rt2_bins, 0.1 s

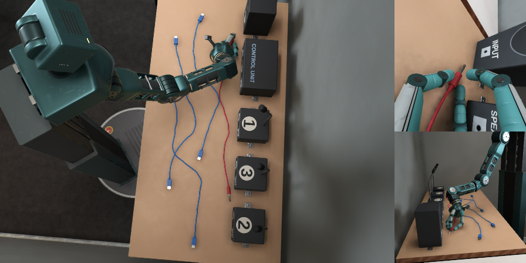R 632 92 21, 73 45 -53, 68 -60 43, 24, tips 0 -20 152, 18 10 152, -18 10 152. Base. Camera 138 -450 1487, 11 18 -98, 86 -51 0

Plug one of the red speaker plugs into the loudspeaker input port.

0 128 128 128 128 128 128 212 128 128 128 128 128 128 128 128 128 128 128 128
